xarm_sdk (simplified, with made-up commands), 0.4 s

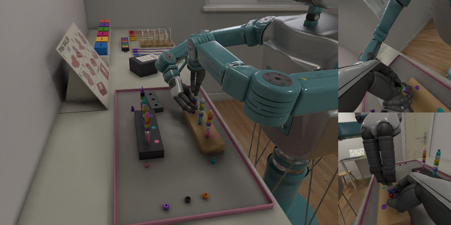R 436 -77 64, -65 35 -67, 48 88 0, 5, tips 17 37 124, 23 55 124, 7 58 123. L 437 -75 137, 0 0 -100, 12 99 0, 4, tips 15 -36 123, 24 -59 125, 6 -52 123. Base. Camera 686 693 547, -17 -83 -54, -98 18 3
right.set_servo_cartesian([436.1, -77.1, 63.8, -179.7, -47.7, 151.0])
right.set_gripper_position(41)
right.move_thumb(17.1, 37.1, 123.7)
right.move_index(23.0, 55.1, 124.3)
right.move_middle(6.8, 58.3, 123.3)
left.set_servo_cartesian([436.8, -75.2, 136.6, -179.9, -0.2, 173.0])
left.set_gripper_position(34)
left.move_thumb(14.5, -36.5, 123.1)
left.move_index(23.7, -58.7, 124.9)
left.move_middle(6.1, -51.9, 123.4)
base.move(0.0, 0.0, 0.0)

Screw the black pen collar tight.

right.set_servo_cartesian([436.2, -77.1, 63.8, -179.7, -47.7, 151.0])
right.set_gripper_position(0)
right.move_thumb(11.7, 59.2, 113.7)
right.move_index(21.9, 49.7, 122.6)
right.move_middle(5.8, 51.0, 122.1)
left.set_servo_cartesian([436.5, -75.0, 137.2, -179.5, -0.1, 177.0])
left.set_gripper_position(0)
left.move_thumb(11.5, -49.8, 117.8)
left.move_index(21.7, -46.5, 120.9)
left.move_middle(6.0, -49.7, 122.4)
